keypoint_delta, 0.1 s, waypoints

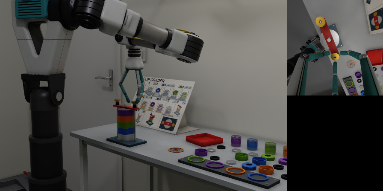R -43 274 1718, 0 100 0, 99 0 -14, 39, tips 0 -26 200, 23 13 200, -23 13 200. Base. Camera 1283, 0 14 99, 100 1 0

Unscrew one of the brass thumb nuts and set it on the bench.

R500500500505499502496499500t500500500i500500500m500500500
